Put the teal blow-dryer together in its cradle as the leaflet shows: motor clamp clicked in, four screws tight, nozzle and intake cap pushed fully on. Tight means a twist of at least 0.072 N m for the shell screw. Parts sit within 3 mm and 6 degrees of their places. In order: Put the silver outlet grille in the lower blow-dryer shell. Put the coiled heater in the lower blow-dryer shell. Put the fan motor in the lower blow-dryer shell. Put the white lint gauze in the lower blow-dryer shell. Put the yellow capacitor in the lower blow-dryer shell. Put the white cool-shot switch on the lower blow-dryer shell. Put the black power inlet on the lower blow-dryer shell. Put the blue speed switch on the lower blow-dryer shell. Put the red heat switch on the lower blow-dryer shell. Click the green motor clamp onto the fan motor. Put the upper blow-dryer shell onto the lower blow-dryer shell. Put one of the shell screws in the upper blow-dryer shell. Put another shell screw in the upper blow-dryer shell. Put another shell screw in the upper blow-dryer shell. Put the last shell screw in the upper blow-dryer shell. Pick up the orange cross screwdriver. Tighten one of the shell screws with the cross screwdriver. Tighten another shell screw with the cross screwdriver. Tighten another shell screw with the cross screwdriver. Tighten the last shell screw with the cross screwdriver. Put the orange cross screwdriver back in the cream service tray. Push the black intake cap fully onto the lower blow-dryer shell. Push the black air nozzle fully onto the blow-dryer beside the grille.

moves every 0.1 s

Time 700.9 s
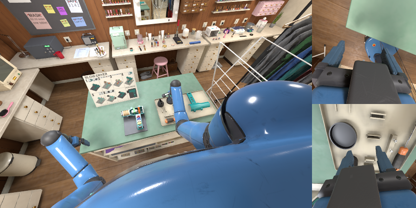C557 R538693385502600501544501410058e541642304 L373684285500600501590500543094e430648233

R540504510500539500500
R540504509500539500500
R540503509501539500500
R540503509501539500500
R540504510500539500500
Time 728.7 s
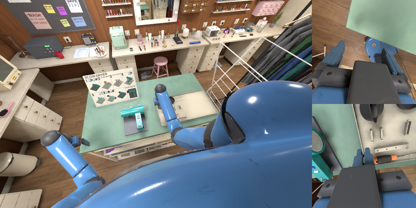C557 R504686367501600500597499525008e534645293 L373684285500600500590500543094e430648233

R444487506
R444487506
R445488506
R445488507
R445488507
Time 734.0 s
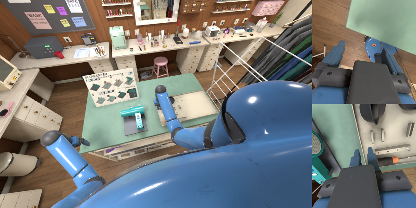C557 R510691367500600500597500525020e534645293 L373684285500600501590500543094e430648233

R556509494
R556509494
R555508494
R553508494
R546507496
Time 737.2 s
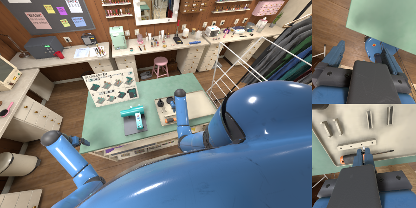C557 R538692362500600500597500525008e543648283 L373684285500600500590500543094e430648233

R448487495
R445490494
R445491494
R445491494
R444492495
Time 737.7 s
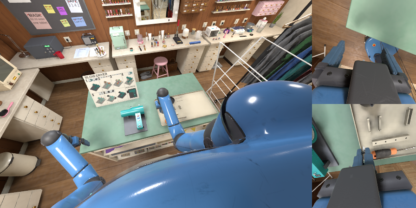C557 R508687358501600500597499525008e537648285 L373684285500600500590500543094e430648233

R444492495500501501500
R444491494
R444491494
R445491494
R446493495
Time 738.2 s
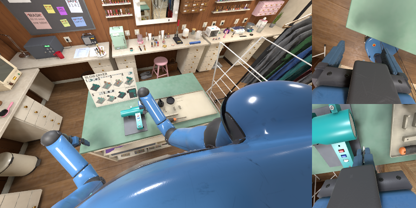C557 R477682355500600500597499524008e525644292 L373684285500600500590500543094e430648233

R450496495
R461503496
R474509497
R487507498
hold
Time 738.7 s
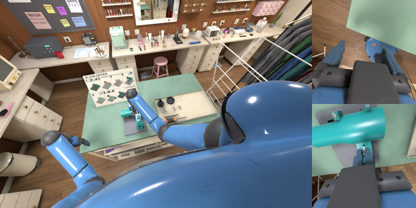C557 R461684353500600500597500524008e515640296 L373684285500600500590500543094e431648233

hold
hold
hold
R500502501
R500505501499500499500
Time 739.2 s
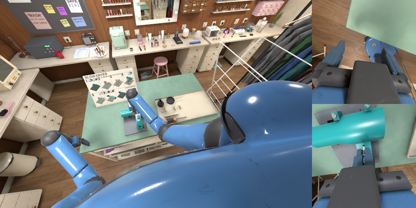C557 R461685353500600500597500524008e515640296 L373684285500600500590500543094e430648233

R500506500
R500505500
R500505500
R501505500
R501505499
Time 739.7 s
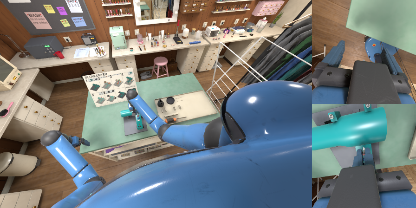C557 R461688353501600499597499524008e515640296 L373684285500600500590500543094e430648233

R500505499
R500505500
R500505500
R500506500
R500505500
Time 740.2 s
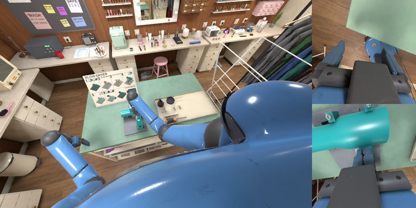C557 R461692353501600499597499524008e515640295 L373684285500600500590500543094e430648233

R500503500
hold
hold
R500501499500500500510
R500501499500500500508
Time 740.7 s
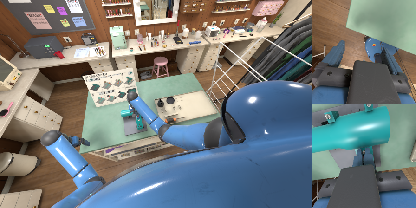C557 R461692353501600500597500524008e515640296 L373684285500600500590500543094e430648233

hold
hold
hold
R500500500
R501496500
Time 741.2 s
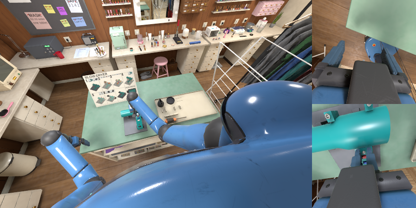C557 R461692353501600499597500524016e516640295 L373684285500600500590500543094e430648233

R503484500500498500500
R510478500500494500517
R527486499500485500500
R544497498500476500500
R554506497500472500500
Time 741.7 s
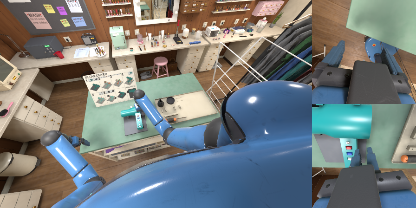C557 R479687352500600500584500555032e526645290 L373684285500600500590500543094e431648233

R557510497500470500500
R557512497500469500500
R556512498500469500500
R555512498500469499500
R556512497500468499500
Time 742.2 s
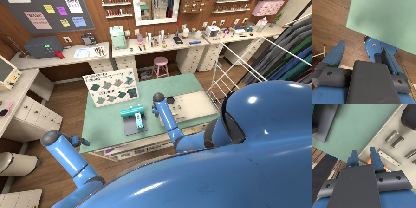C557 R507693351500600500543500590033e537649280 L373684285500600501590500543094e430648233

R557512497500468499500
R557512497500469500500
R556512498500470500500
R552512498501471499500
R543510498501476499500
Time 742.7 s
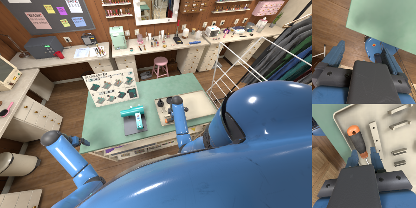C557 R537699350499600500487500599033e543650271 L373684285500600501590500543094e430648233

R531507499500483499500
R516503500500491499500
hold
hold
R499509500
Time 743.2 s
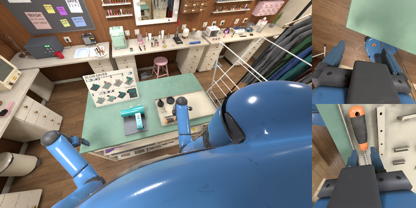C557 R543701350500600500476500597033e544650270 L373684285500600500590500543094e430648233

R499519500
R499522499
R500520500
R500512500
R500504500
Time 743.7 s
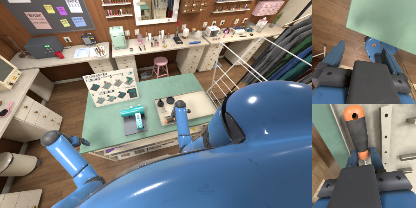C557 R542710350500600500476500597033e544650270 L373684285500600500590500543094e430648233

hold
R500499499500500500467
hold
R500500500
hold
hold
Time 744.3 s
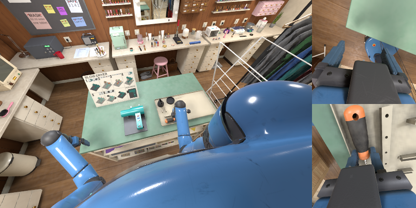C557 R542710349500600500476500597033e544650270 L373684285500600500590500543094e430648233

hold
hold
hold
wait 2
R497486500 L507497508504499497466
R492472500500499501500 L516494516508498494500
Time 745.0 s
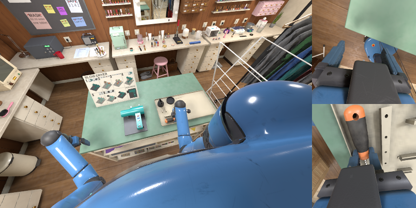C557 R542708349500600500476500597026e544650270 L374684286502600503590497543094e430648233

R476471501499496502500 L522491522511496491500
R459475502498494503500 L526489527513495487500
R448478503498493504500 L529488529513496485500
R441481503497492505500 L529488530512496483500
R439482503497491505500 L529488530510497481500
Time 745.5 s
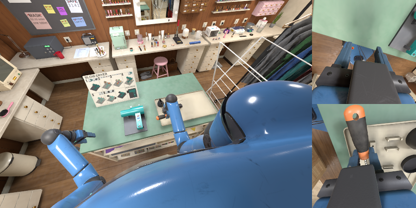C557 R519694351495600497465501594026e541649276 L388678301524594526582466546060e430648234

R439482502497491505500 L530487529509498481500
R439481502497492506500 L530486529509498481500
R440481502497492506500 L530486528509497481500
R440482502497492505500 L529485528510497482500
R439482502497491505500 L528485529511496483500
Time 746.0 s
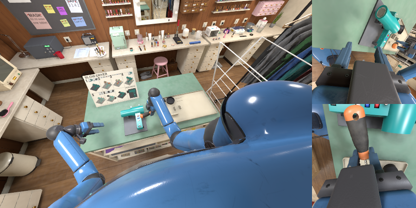C557 R486684352487599490450502587026e531646289 L405671317552574542562433541060e429647237

R439481503498491506500 L528485530511496484500
R439481503498492506500 L528485529511496483500
R440481502497492505500 L527485529511496483500
R442482502497492505500 L526486527511495484500
R450484502498493505500 L522488523509496487500
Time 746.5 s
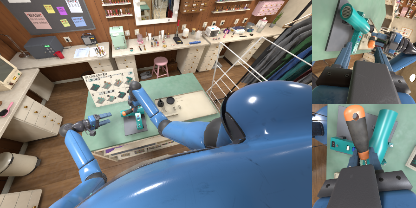C557 R450674353480596481436501576026e510634304 L421662334568543560533410528060e432647237

R462488502499495504500 L517490517507497490500
R480493501500497502500 L509494509505498494500
R494497500 L503498502
hold
hold
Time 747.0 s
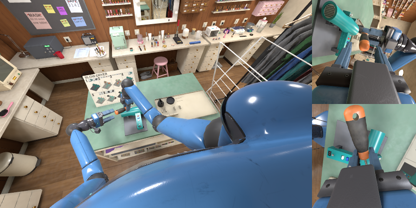C557 R442671353478596480433500574026e507632306 L425660338569534563525406523060e433647237

hold
hold
L507503506
L515505512
L518506514
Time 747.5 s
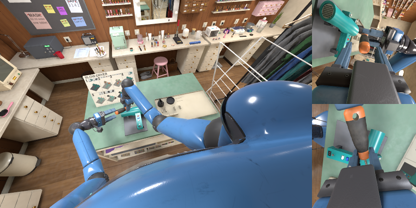C557 R442671353478596480433500574026e507632306 L429662341569534563525406523060e434647238

L517507515
L517508515
L516508514
L516508514
L515507513
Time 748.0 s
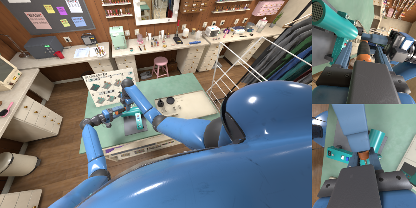C557 R442671353478596480433500574026e507632306 L437666349569534563525406523060e434647241

L509504508
hold
hold
L500500499500499500460
L500500499499500500460
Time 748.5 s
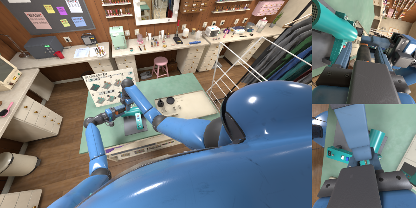C557 R442671353478596480433500574026e507632306 L439667351569534564525406523060e435647242

L500500499500500500460
hold
L500499500500500500500
L500499500500500501460
L500500500500500501469
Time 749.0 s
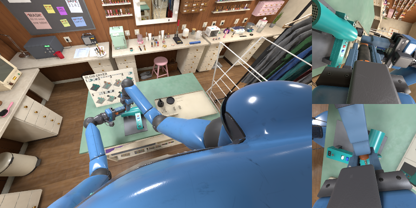C557 R442671353478596481433500574026e507632306 L439667351569535564526406524031e435647242

hold
L500500500500500500500
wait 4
R500499499499500500516
hold
hold
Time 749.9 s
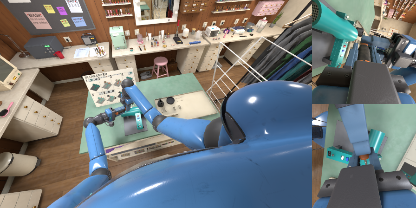C557 R442672353478596480433500574027e507632306 L439667351569535564526406524030e435647242

hold
hold
L501499499
R502492502 L500496500498500502500
R505479504 L498492503494500506500
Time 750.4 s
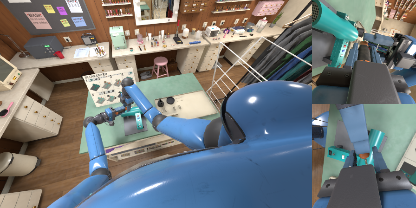C557 R443669354478595480433500574042e507631307 L439666351568539563528408526030e435647242

R515474507502505501500 L498488506491500511500
R529481509504515503500 L499486507488500514500
R543494508504524502500 L500484509486500515500
R553507506501530499500 L501484511485500516500
R558514505499533497500 L502486512485501516500
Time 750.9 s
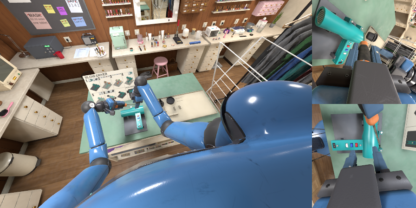C557 R464664358472596495467496594042e519639301 L438659356552570549551428547030e433643254

R560516505498534496500 L502489512485501516500
R560516505497533495500 L503491513485500516500
R560516505497533494500 L503492515485500516500
R560516505497533494500 L504494515486500516500
R561516504496533494500 L506495515486500516500
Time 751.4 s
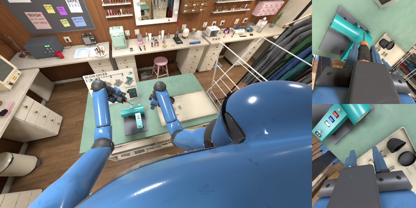C557 R497673361481598505530501595042e534646290 L440655364527593525568463563030e436631274

R561516503496533494500 L507498516486500516500
R561516503496533493500 L507500517486500516500
R561516503495533493500 L506503515487500514500
R560516503495533493500 L504506513489500512500
R554514502495529494500 L503506508493500508500
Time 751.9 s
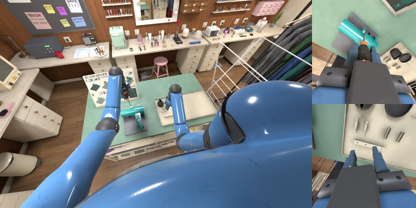C557 R533682363496600503583502556042e542648285 L443657372500600500574500568030e444612293

R544511501496524495500
R529507500497516496500
R512503499498507498500
hold
R500500500500500499500
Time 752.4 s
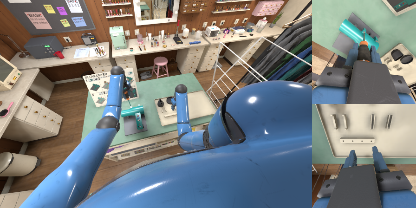C557 R540684363500600500591500542042e543648287 L444657373500600500574500568030e445612294

hold
hold
L500500499500476501500
L500500498500452501500
L500499498500445500500
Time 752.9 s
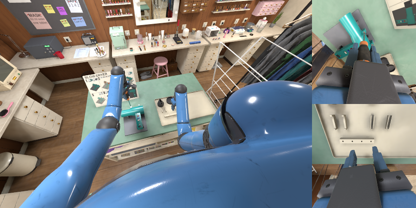C557 R540684363500600500590500543042e543648286 L443657372499600500535500594030e445612293

L500499498500445500500
L500500498500444500500
L501500498501444500500
L501500498501444500500
L502500498500445500500
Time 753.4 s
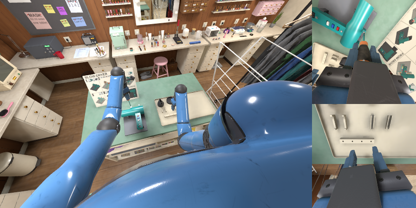C557 R540684363500600500590500543042e543648286 L444657371500600500434500575030e445613292

L502499499500445500500
L501499500500448500500
L501499500500468500500
L500499500500489500500
hold
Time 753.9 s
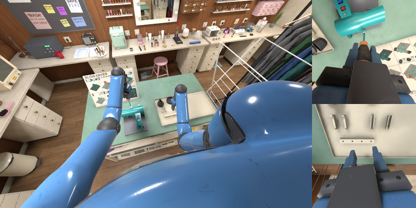C557 R540684363500600500590500543042e543648286 L444657371500600500403500524030e445613292

hold
L500502499
L500504499
L500505500
L500504500500504500500
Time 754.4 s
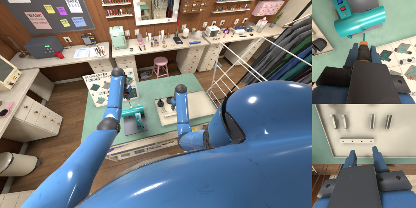C557 R540684363500600500590500543042e543648287 L444659371500600500403500525030e445613292

L499504500500523500500
L499504500500543500500
L499504500500552500500
L499504501500554500500
L499504501500554500500
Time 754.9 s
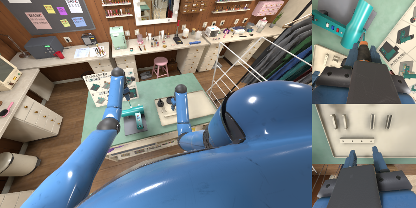C556 R540684363500600500590500543042e543648287 L444659372499600500455500589030e445613293

L499504501500554500500
L499504501500554500500
L499504502500554500500
L500503502500554500500
L500503502500554500500
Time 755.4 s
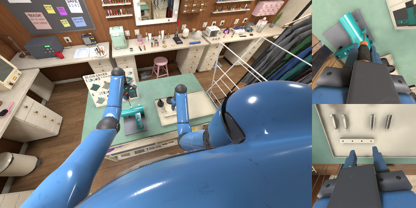C556 R540684363500600500590500543042e543648287 L443659372499600500553500585030e445612293

L500503501500554500500
L501503501500554500500
L501503501500554500500
L501503501500554500500
L501503500500554500500
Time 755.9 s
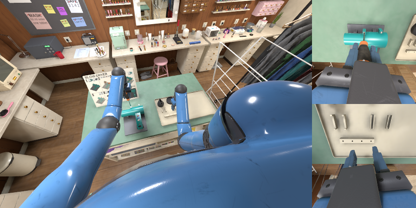C557 R540684363500600500590500543042e543648287 L444659373500600500600500498030e445612294

L502503500500554500500
L502503500500554500500
L501503499500554500500
L501503499500554500500
L501503499500554500500
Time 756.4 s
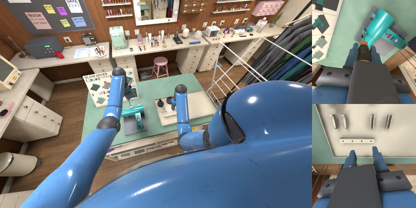C557 R540684363500600500590500543042e543648287 L445659373500600500550500414030e445612294

L501503499500554500500
L501503498500554500500
L500503498500554500500
L500503498500554500500
L500503498500554500500
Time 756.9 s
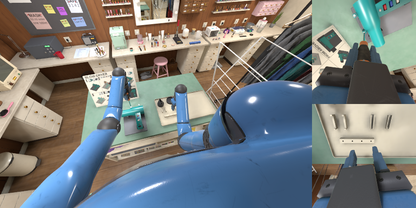C557 R540684363500600500590500543042e543648287 L445659372500600500452500412030e445613293

L499503498500554500500
L499503499500554500500
L499503499500550500500
L499503499500531500500
L500503500500511500500
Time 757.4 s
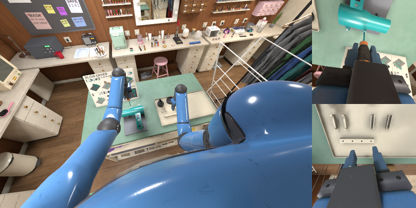C557 R540684363500600500590500543042e543648287 L445659371500600500404500472030e445614292

L500503500
L500503500500501500500
hold
hold
L500501500500497500500
L500498500500490500500
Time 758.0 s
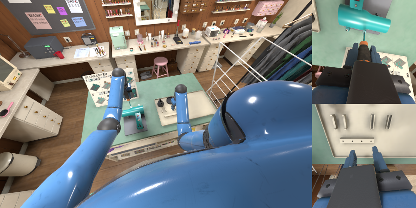C557 R540684363500600500590500543042e543648287 L445659371500600500404500471030e445614293

L500498501500472500500
L501499501500454500500
L501499501501447501500
L501499501501446501500
L500499502500445500500
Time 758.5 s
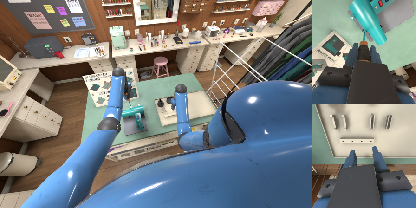C557 R540684363500600500590500543042e543648286 L445659372500600500465500406030e445613293

L500499502500445500500
L500499501500445500500
L499500501500445500500
L499500501500445500500
L499499500500445500500
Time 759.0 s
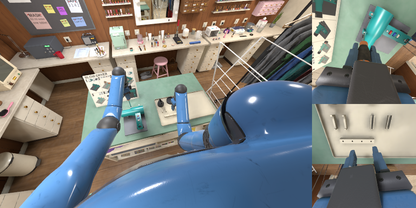C557 R540684363500600500590500543042e543648286 L445659373500600500556500417030e445612294

L499499500501446500500
L498500500500446500500
L498500500500445500500
L499500500500445500500
L499500499500445500500
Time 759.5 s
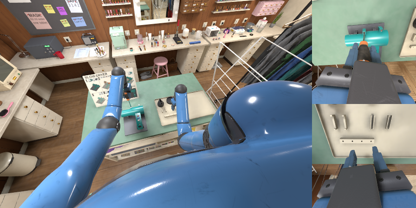C557 R540684363500600500590500543042e543648286 L444659373500600500600500508030e445612294

L499500499500445500500
L499499499500445500500
L499499499500445500500
L499500498500445500500
L500500498500445500500
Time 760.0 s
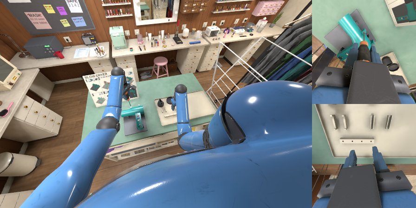C557 R540684363500600500590500543042e543648286 L443659372500600500542500591030e445612293

L500499498501446500500
L500499499501447500500
L501502499500452500500
L501504499500464500500
L500504500500500500500
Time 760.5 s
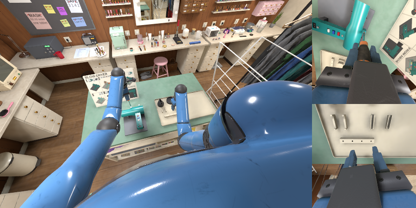C557 R540684363500600500590500543042e543648287 L444659372500600500453500589030e445613293

L499504501500537500500
L499504501500552500500
L500504502500555500500
L500504502500555500500
L500504502500555500500
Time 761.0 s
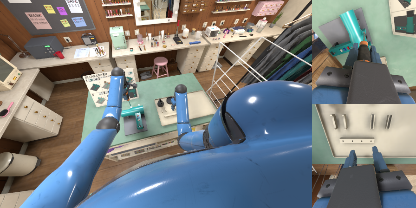C556 R540684363500600500590500543042e543648287 L443659372500600500538500592030e445612293

L501503501500555500500
L501503501500556500500
L501503501500556500500
L501503500500555500500
L501503500500555500500
